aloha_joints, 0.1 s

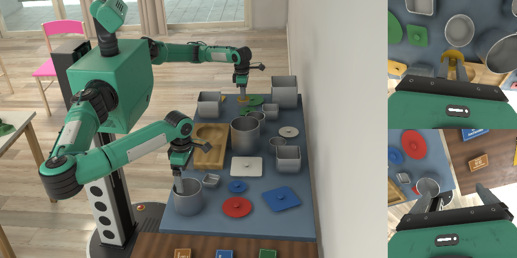R joints 99 74 -95 128 -86 91 -127, 437 -345 264, 0 0 -100, 0 -100 0, 110. L joints 37 62 -34 116 72 -105 46, 493 379 181, 0 0 -100, 9 -100 0, 18. Torso joints 648. Base. Camera 839 -1335 1131, -28 79 -54, 96 28 -9
[0.654, 1.081, -0.602, 2.029, 1.261, -1.829, 0.795, 0.16, 1.722, 1.296, -1.662, 2.227, -1.506, 1.591, -2.212, 1.00, 0.648, 0.000, 0.000, 0.000]

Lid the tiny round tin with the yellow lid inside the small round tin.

[0.876, 0.990, -0.800, 1.942, 1.278, -1.836, 0.854, 0.00, 1.721, 1.297, -1.663, 2.228, -1.508, 1.588, -2.212, 1.00, 0.649, 0.000, 0.000, 0.000]
